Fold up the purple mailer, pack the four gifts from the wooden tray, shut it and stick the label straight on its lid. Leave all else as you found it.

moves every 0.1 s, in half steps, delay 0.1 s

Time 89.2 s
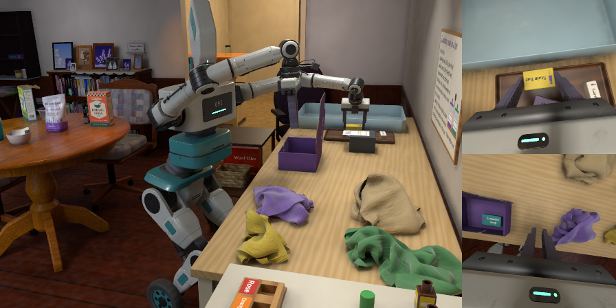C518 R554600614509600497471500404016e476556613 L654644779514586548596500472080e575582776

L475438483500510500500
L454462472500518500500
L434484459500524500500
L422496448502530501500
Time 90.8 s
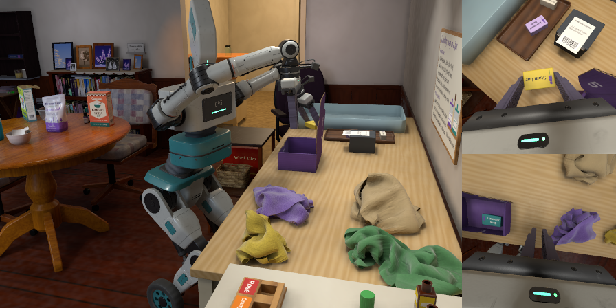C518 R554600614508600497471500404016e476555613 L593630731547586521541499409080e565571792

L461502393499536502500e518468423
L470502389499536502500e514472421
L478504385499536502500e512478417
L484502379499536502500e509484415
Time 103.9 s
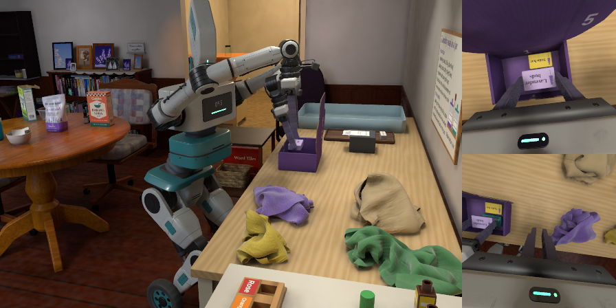C518 R554600614509600497471500404016e476555613 L564636673533594490471500404083e569561749

L500554500
L500538500
L500520500
hold
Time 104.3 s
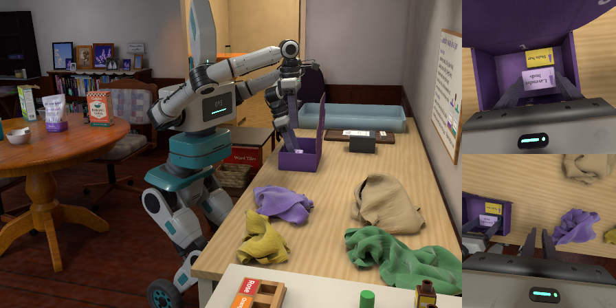C518 R554600614509600497471500404016e476555613 L564646673533594490471500404083e571566746

hold
L502502501500500500510
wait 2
R500500500
hold
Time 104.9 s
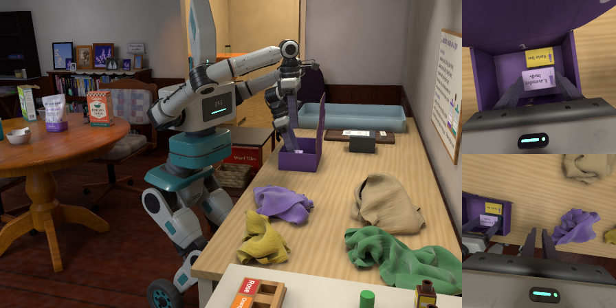C518 R554600614509600497471500404016e476555613 L564646673533594490471500404083e572566747

hold
L500496500
L500480500
L500462500
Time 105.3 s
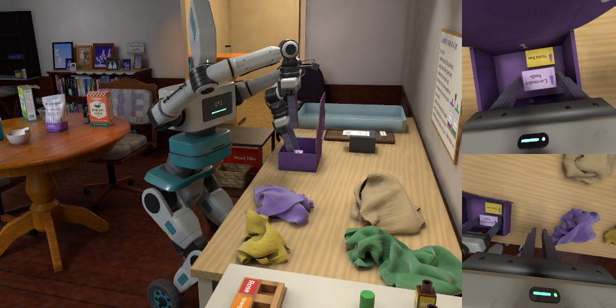C518 R554600614509600497471500404016e476555613 L564646673533594490471500404093e572566747

L501440503e488470511
L503428509e486464522
L516440534499500497500
L530462563501500496500
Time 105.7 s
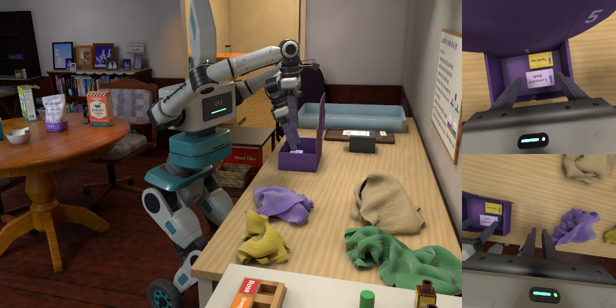C518 R554600614509600497471500404016e476555613 L565634674533594490471500404093e570561750

L542482588499498494500
L548494601497498493500
L550500610500498493500
L552500609500498493500
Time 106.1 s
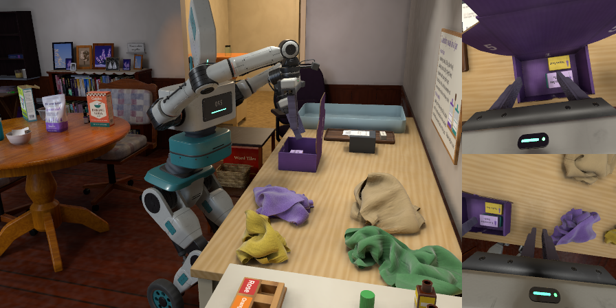C518 R554600614509600497471500404016e476555613 L573629691537592488471499404093e570563771

L554500607500498493500e469552619
L552500606500498493500e460558611
L556498600500498493500e458568599
L564498592500498493500e456570584
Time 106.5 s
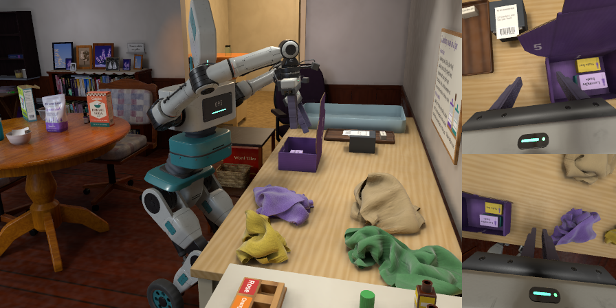C518 R554600614509600497471500404016e476556613 L585629715542590487472500404093e564575798

L573500582500498493500e458560563
L581502573498496492500
L588500563498496492500
L593502555500498493500
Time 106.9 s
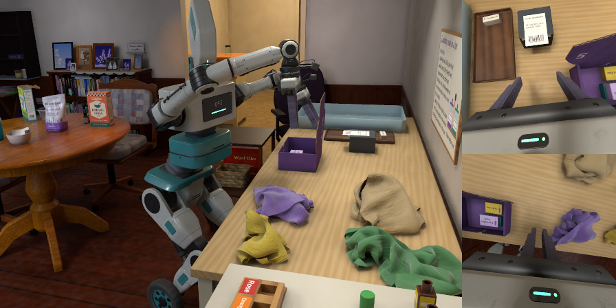C518 R554600614509600497471500404016e476555613 L600629733547587486473499404093e554590813

L602502541499498490500
L610502532499498490500
L615500526498498492500
L618500521498498492500
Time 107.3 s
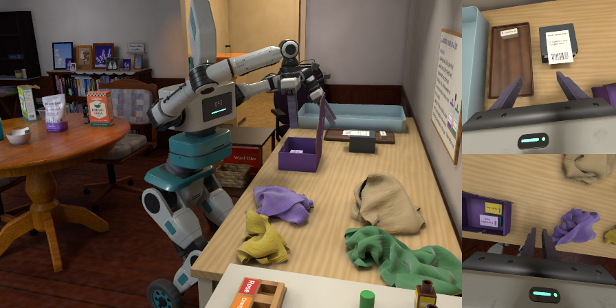C518 R554600614509600497471500404016e476555613 L622629743552585487474500403093e552593815

L620500517498498492500
L622502516498498489500
L622502516498498489500e531470461
L622500516497500491500
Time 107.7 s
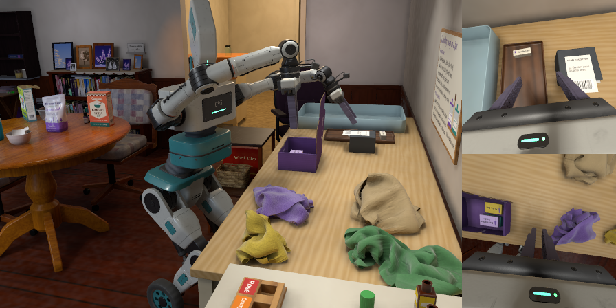C518 R554600614509600497471500404016e476555613 L648630748556582486476500403093e558589809

L623496517497498491500
L617500515498498492500
L596500511498498492500
L569498505498498492500
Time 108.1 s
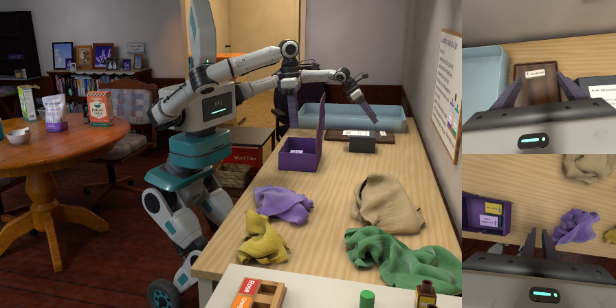C518 R554600614509600497471500404016e476555613 L674630753560579485477500403093e567583796

L537498498
hold
L502498497
hold
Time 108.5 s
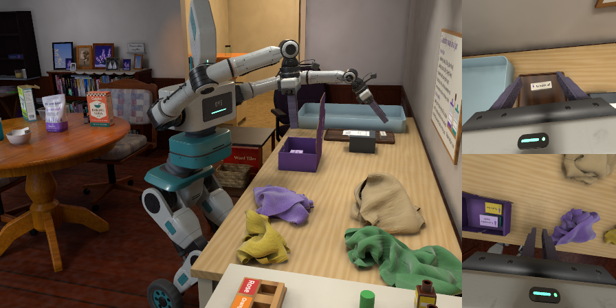C518 R554600614509600497471500404016e476555613 L684630753563577485477500403093e571584789

L500502500
L501512498
L500526500
L500544500
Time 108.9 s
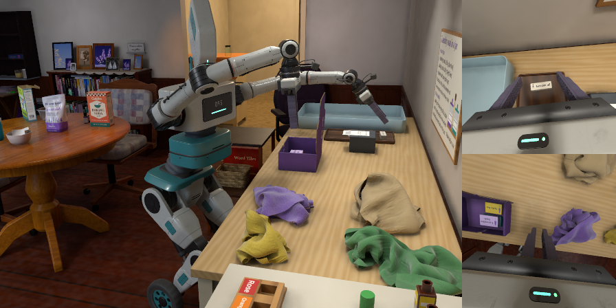C518 R553600614509600497471500404016e476555613 L684632753563576485477500403093e571584789

L500556500
L501560498
L500556500
L500548500
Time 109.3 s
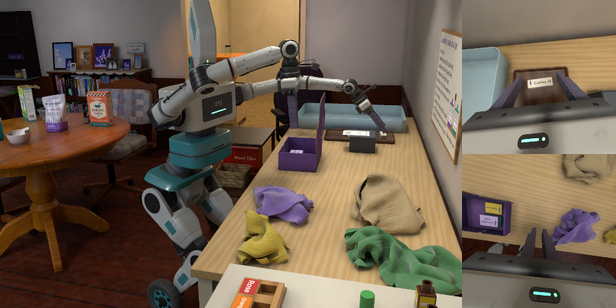C518 R554600614509600497471500404016e476555613 L684644753563576485477500403093e571588790

L502538501
L500520500
hold
hold
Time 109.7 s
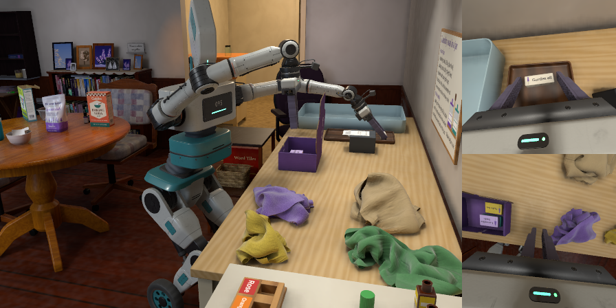C518 R554600614509600497471500404016e476555613 L684651753563576485477500403093e571591789

hold
L500500500500502500497
hold
hold
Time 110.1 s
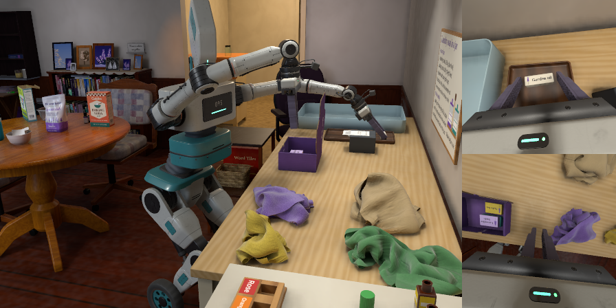C518 R554600614509600497471500404016e476555613 L684651753563576485477500403091e571591790

L500500500500500500497
hold
L500500500500500500497
hold
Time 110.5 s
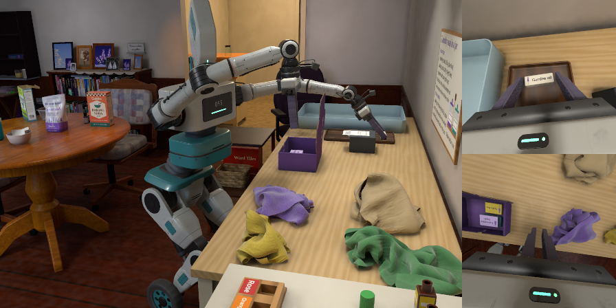C518 R554600614509600497471500404016e476555613 L684651753563576485477500403084e571591790

L500500500500500500497
hold
L500500500500500500497
hold
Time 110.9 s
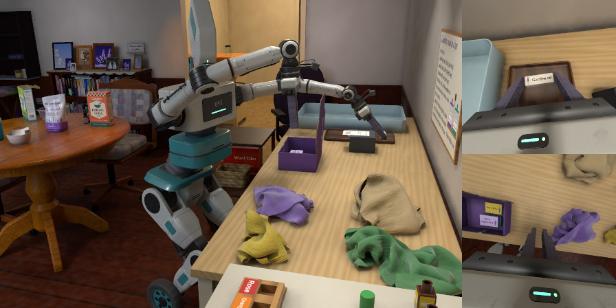C518 R554600614509600497471500404016e476555613 L684651753563576485477500403078e571591790

L500500500500500500497
hold
L500500500500500500497
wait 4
L500482500
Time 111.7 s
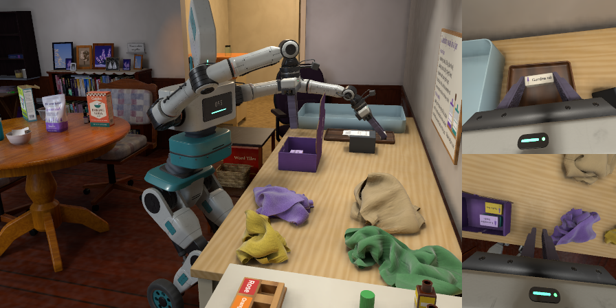C518 R554600614509600497471500404016e476555613 L684651753563576485477500403074e571591790

L500460500
L500434500
L497422501e496468499
L481426500
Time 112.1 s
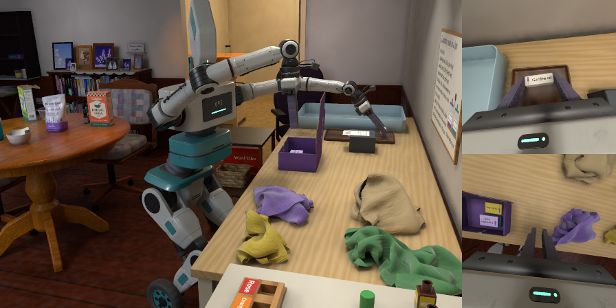C518 R554600614509600497471500404016e476555613 L684643753563576485477500403074e571588790

L459440497
L428466496
L399488493
L385498493
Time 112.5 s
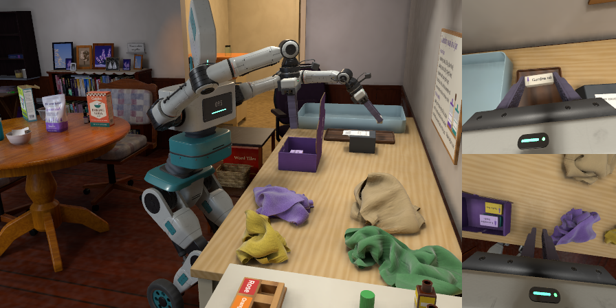C518 R554600614509600497471500404016e476556613 L675630753563576485477500403074e566584798

L381502491499502502500
L380502490
L378502491501502503500
L378502491
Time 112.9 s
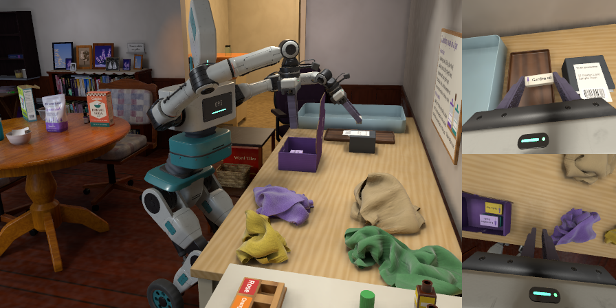C518 R554600614508600497471500404016e476556613 L649629751563576484476500403074e554593814

L381504488501502503500
L387502483
L393502477499502502500
L401504465
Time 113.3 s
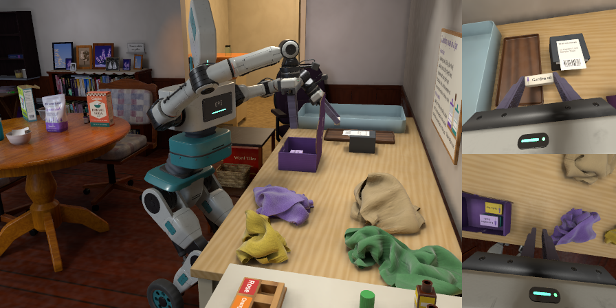C518 R554600614508600497471500404016e476556613 L623629749563576484475500403074e544601822

L411504453501502503500
L423502439
L430502428501502503500
L442502414
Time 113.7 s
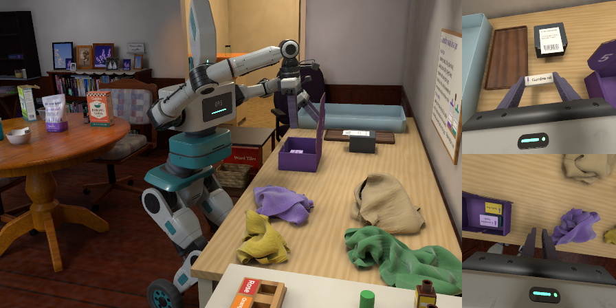C518 R554600614509600497471500404016e476556613 L604629739563576483474500403074e545600821

L452502406501504503500e571420429
L461502395e572404406
L468498390
L467502382
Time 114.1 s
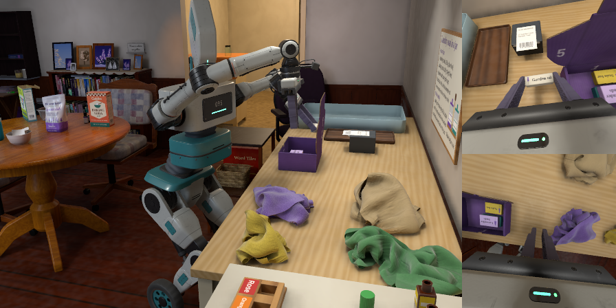C518 R554600614509600497471500404016e476555613 L593629719562576483473501404074e561582805

L469502381498502499500
L470500382498504499500e528448363
L470500382e515458368
L470500382e505472369
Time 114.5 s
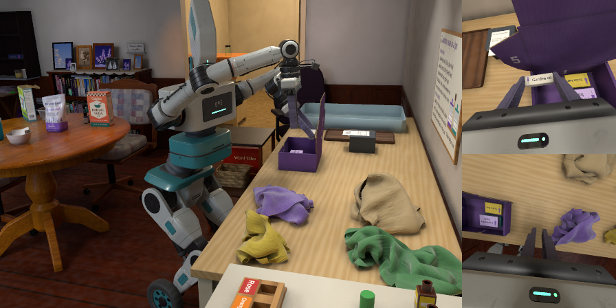C518 R554600614509600497471500404016e476555613 L586630694562576483472501404074e571568774

L471500387e496482380
L476498410
L483498436
L492498466497504501500
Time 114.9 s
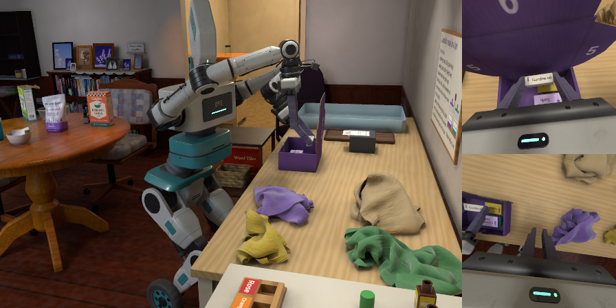C518 R553600614509600497471500404016e476555613 L580630670562576483472501404074e570563748

hold
hold
hold
L500514500
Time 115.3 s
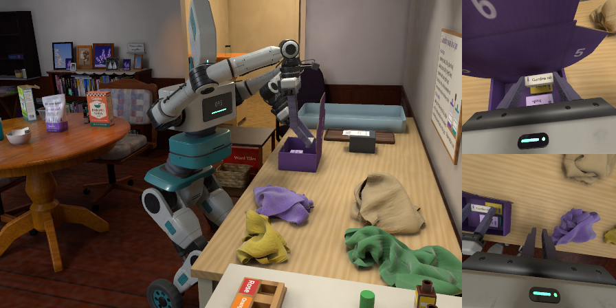C518 R554600614509600497471500404016e476555613 L578630666562576481471500404074e570563745

L502532501
L503550499
L501560498
L500556500
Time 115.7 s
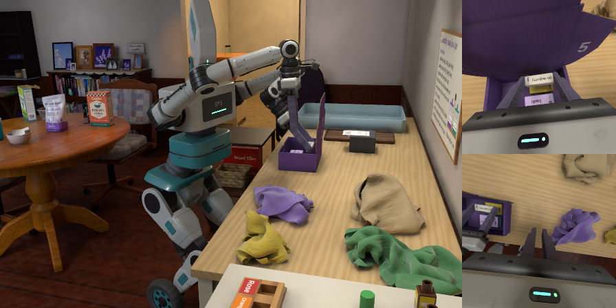C518 R554600614509600497471500404016e476555613 L579636666562576481471500404074e571566743

L499540502e502512487
L499520502e498502492
L498504499500500500500
hold
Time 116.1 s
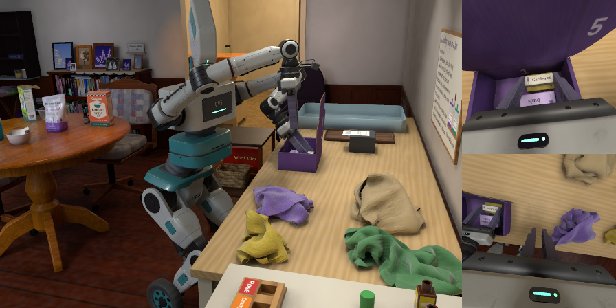C518 R554600614509600497471500404016e476555613 L579645666562576481470500404074e572570741

hold
L500500500500500500511
hold
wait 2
L500494500
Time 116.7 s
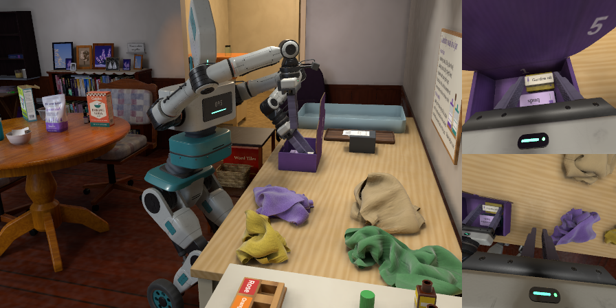C518 R554600614509600497471500404016e476555613 L579645666562576481471500404085e572570741

L500468500
L502438501
L500424500
L500428500
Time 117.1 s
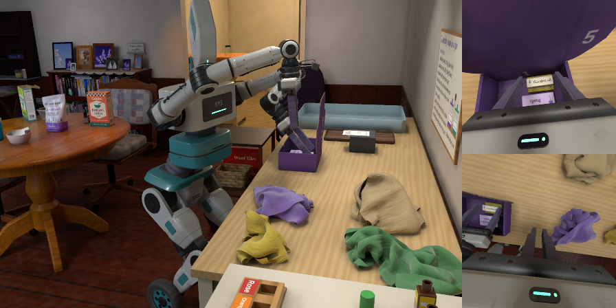C518 R554600614509600497471500404016e476555613 L579638666562576481471500404085e571567743

L500456500
hold
hold
hold
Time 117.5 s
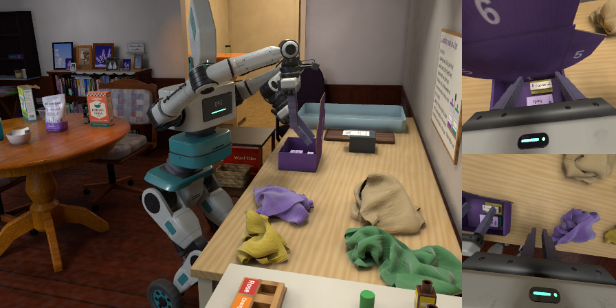C518 R554600614509600497471500404016e476555613 L579628666562576481471500404085e570563745

hold
R498500499 L499500497 B500500501
R498500496 L499500494 B500500504
R496500495500502500500 L499500494 B500500506
R496500495 L499500494500502500500 B499500508
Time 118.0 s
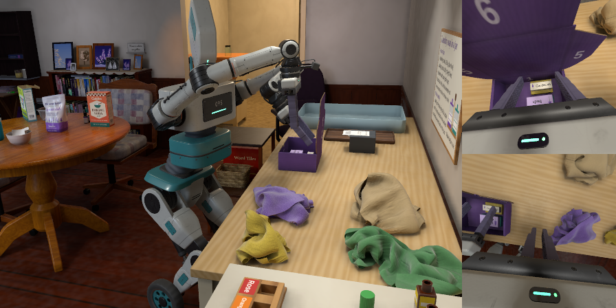C518 R554600615509600497472500404016e476555613 L579629666562576481471500404085e570563745

R494500491500502500500 L497500491 B499500510
R491500489500504500500 L496500485500504500500 B499500513
R488500485 L495500482 B499500515
R487500484500504500500 L494500479500504500500 B499500517
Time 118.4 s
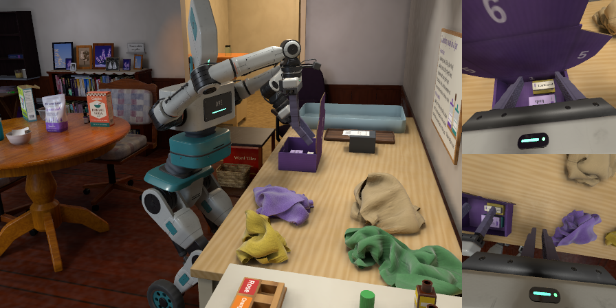C518 R555600616509600498472500404016e478555612 L580629668562576482473500404085e568563747

R482498481500506500500 L494500477500506500500 B499500518
R481500478500506500500 L493500471500508500500e493494481 B499500519
R479500474500506500500 L490500467500508500500 B498500521
R477500473500508500500 L490498467500506500500 B498500522
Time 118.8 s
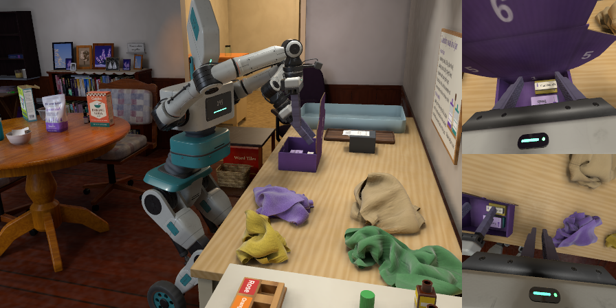C518 R557600618509600498474500403016e479555610 L580629670562576483474500404085e565563750

R476500472499508502500 L489500466500508500500 B499500523
R475502469499508502500 L490500465500508500500 B499500523
R473502468500508500500 L489502462500508500500 B498500523
R472498467500508500500 L488500461500510500500 B498500523
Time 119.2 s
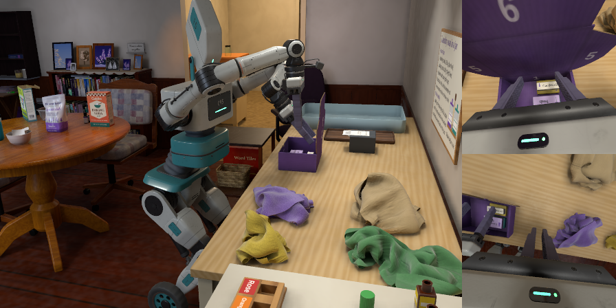C518 R558600619508600497475500403016e481555608 L581629671562577484475500403085e561563752

R472498467500508500500 L488498461498510499500 B499500523
R475500469502510501500 L489500459498508499500 B499500522
R473502468502510501500 L489500459500508500500 B498500521
R472500470500508500500 L488500461500510500500 B498500520
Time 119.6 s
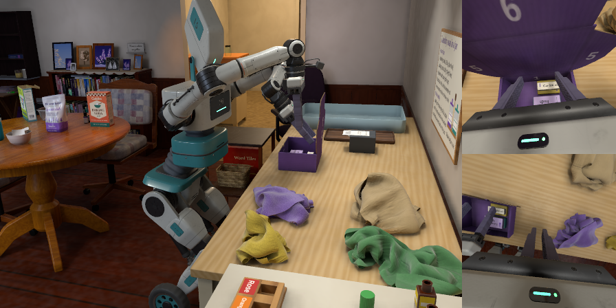C518 R558600619508600498475500403016e482556605 L581629671563576484475500403085e557564754

R473500472500508500500 L490500465500508500500 B499500519
R476500472500508500500 L490500467500508500500 B499500518
R478500471500506500500 L490500467500508500500 B499500516
R478498476499506502500 L489500469500506500500 B499500514
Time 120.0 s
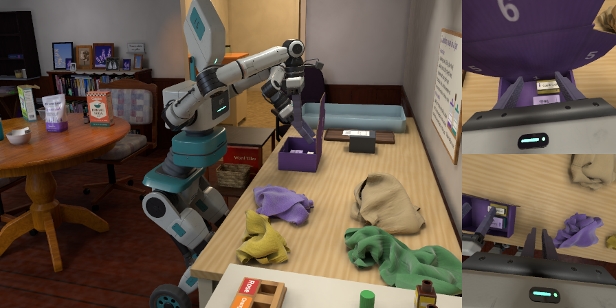C518 R558600619509600498475500403016e483557602 L581629671562577484475501403085e554564754

R479500477499506502500 L490500472500506500500 B499500512
R483502479500506500500 L492500476498506499500e494496487 B499500510
R485500483500504500500 L493498478498506499500 B500500508
R487500487500504500500 L495498482500504500500 B500500505
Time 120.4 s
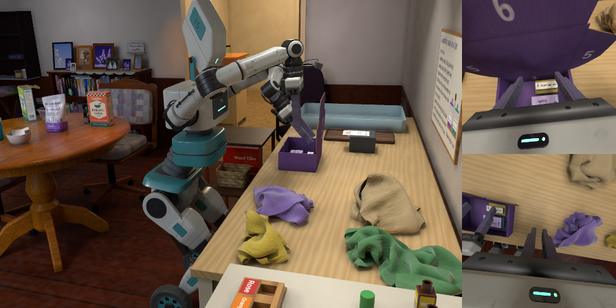C518 R557600618509600498474500403016e483557600 L580629670563576483474500403085e551564754

R491500489500504500500 L496502485
R491500489e488494497 L496502488500502500500
R493500493500502500500e491494499 L496500492
R497500498 L498500496500502500500
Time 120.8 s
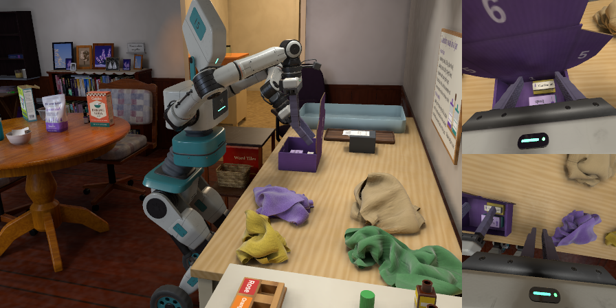C518 R555600616509600498472500404016e481557598 L579629667562576483473501404085e550565752

hold
hold
hold
R506500506500488500518 L501490513506512502460
R513500513497474501500 L503480531511526505460
